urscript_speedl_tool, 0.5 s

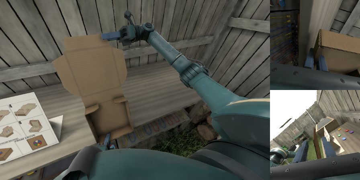R -131 122 452, -91 1 -42, -38 41 83, 41. L -144 556 209, -5 33 94, -14 -94 32, 9. Base. Camera 1408, 0 69 73, 100 0 0

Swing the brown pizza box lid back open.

speedl(in_tool([0.000, -0.001, 0.002, 0.00, 0.01, -0.01]), a=5) # right
rq_move(255) # right
speedl(in_tool([0.000, 0.000, 0.000, 0.00, 0.00, 0.00]), a=5) # left
rq_move(255) # left
set_base([0.000, 0.000, 0.000])
